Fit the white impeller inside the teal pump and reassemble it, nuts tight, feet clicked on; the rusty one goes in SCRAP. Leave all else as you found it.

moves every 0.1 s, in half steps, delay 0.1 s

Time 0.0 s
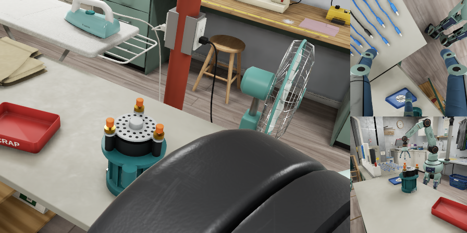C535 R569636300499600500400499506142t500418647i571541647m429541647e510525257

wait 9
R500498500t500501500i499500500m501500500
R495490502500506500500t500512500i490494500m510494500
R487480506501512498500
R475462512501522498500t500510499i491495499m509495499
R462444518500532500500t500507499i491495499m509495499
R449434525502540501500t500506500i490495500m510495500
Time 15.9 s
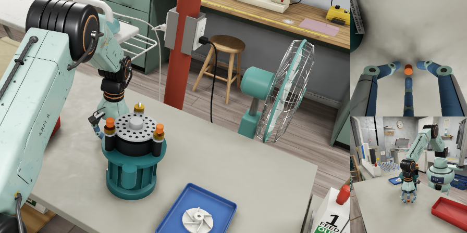C535 R473679464500600500451500587040t500472646i525514646m476514646e458564396

R500420500500504500500
R501406498500506500500
R501398498500506500500
R500396500500504500500
R500396500500504500500
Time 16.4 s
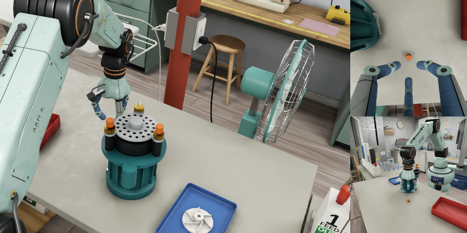C535 R473657464500600500455500589040t500472646i525514646m476514646e457553388

R501396498500506500500
R501398490
R502402475498506499500
R503414455498506499500
R507434432500506500500
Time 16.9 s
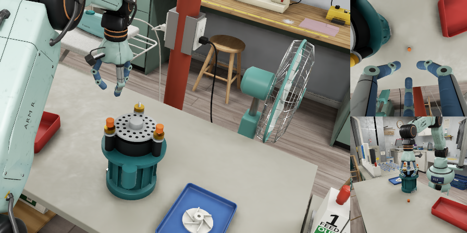C535 R473629461500600500459500591040t500472646i525514646m476514646e456542379

R509454414499506502500
R509476401497506501500
R510492400498506499500
R510498398498506499500
R510500400
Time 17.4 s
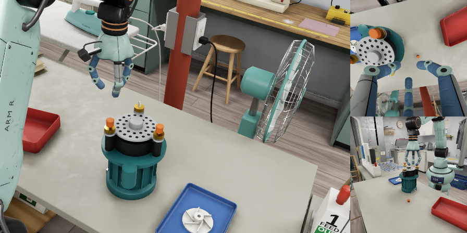C535 R475618441500600500464500593040t500472646i525514646m476514646e453527358

R509500408498504499500
R507500424
R505500449498502499500
R504500472
R501500490
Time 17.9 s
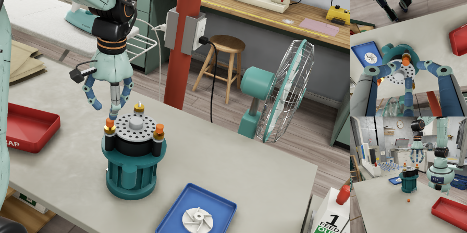C535 R477618416500600501467500595040t500472646i525514646m476514646e449520341

R501502498
hold
hold
R500506500t500504500i496498500m503498500
R500514500
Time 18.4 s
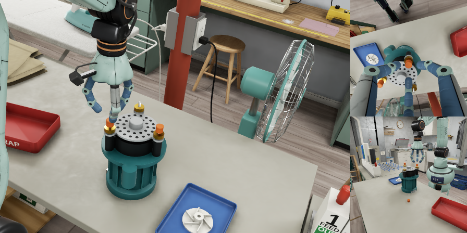C535 R477618415500600500467500595040t500472646i525514646m476514646e449520340

R500524500t500501500i499500500m500499500
R500530500t500504499i496497499m505497499
R500528500t500500501i501500500m500501500
R500520500t500503499i496498499m504498499
Rt500499501i500500501m499500501
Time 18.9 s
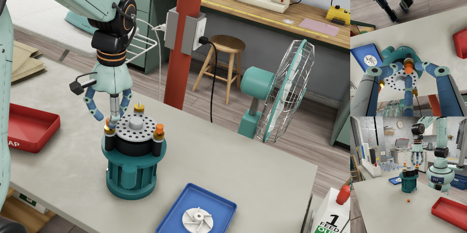C535 R477624415500600500467500595031t500477646i521512646m480512646e450520343

Rt500499500
R500500500
hold
Rt500505500i495497500m505498500
hold
Rt500505500i495497500m505497500
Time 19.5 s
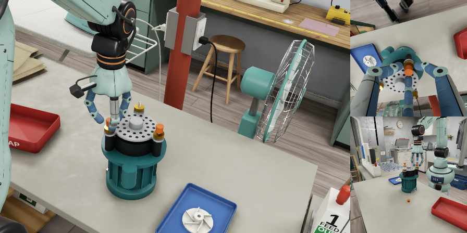C535 R477626414500600500467500595030t500477647i520511647m480511647e450520343

Rt500505500i495497500m505497500
Rt500505500i495497500m505497500
Rt500505500i495497500m505497500
Rt500505500i499500499m501499499
Rt500504498i493496496m507496496
Rt500509495i486492492m513492492
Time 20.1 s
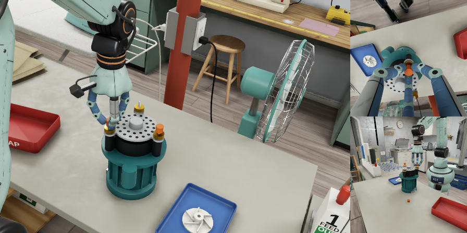C535 R477626414500600500467500595015t500485648i514508647m486508647e450520343

Rt500512493i482489489m518490489
hold
R500496500i483491490
R500490500
R500488500
R500484500
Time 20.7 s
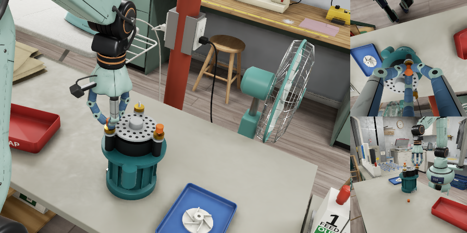C535 R477625415500600500467500595012t500486646i512507647m487507646e450520343

R500484500
R500484500
R500482500
R500482500
hold
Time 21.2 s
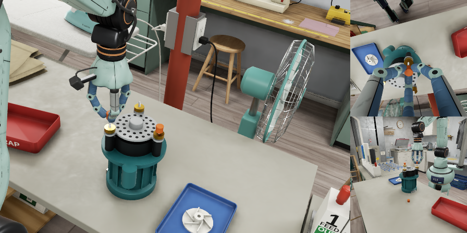C535 R477620415500600500467500595012t500486646i512507647m487507646e449520341

R500496500
hold
R500500500
R497500501m516492491
R492496504500502500500t500510495i485492491m514492492
R482490509500504500500t500509495i486493492m514493493
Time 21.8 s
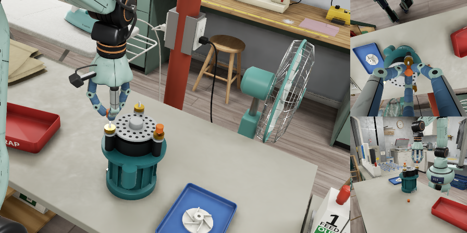C535 R477619415500600500467500595012t500486646i512507647m487507646e449520341

R457492521499508502500m513493493
R431498533499510502500t500509496i487493493m513494494
R415504542500512500500t500508496
R410510547502514501500i488494493m512494494
R415534544501516503500
